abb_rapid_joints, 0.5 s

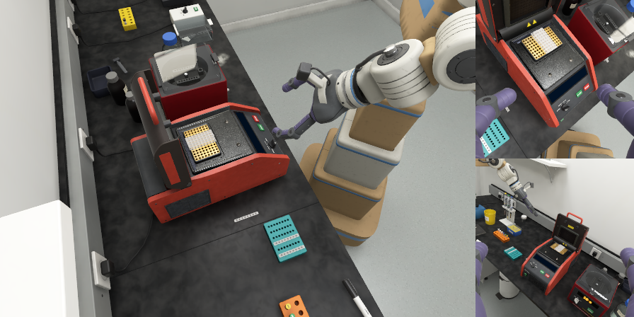R joints 126 74 -92 144 -16 17 -161, 261 -86 685, 19 96 -19, 97 -15 20, 126, tips 0 -74 146, 0 74 147. L joints 92 123 -80 123 -58 11 -157, 286 542 433, 67 -12 -73, 16 -94 31, 79, tips 0 49 146, 0 -46 146. Torso joints 754. Camera 203 936 878, 23 -48 -85, -91 -42 -1
T_ROB_R: MoveAbsJ [126.4,74.3,-91.5,144.0,-15.7,17.2,-160.7], vmax, fine, tool0;
T_ROB_R: g_MoveTo 126.1;
T_ROB_R: Set_thumb [0.0,-74.4,146.1];
T_ROB_R: Set_index [0.0,73.6,146.7];
T_ROB_L: MoveAbsJ [92.4,122.9,-79.8,123.4,-57.9,11.3,-157.1], vmax, fine, tool0;
T_ROB_L: g_MoveTo 78.9;
T_ROB_L: Set_thumb [0.0,49.5,146.3];
T_ROB_L: Set_index [0.0,-46.0,146.5];
Set_torso [754.2];

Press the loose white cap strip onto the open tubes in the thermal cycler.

T_ROB_R: MoveAbsJ [127.1,74.2,-91.8,143.7,-15.7,17.4,-160.2], vmax, fine, tool0;
T_ROB_L: MoveAbsJ [88.6,115.0,-100.6,115.8,-45.2,-5.7,-156.2], vmax, fine, tool0;
T_ROB_L: g_MoveTo 58.7;
T_ROB_L: Set_thumb [0.0,39.2,146.1];
T_ROB_L: Set_index [0.0,-30.7,144.8];
Set_torso [752.1];
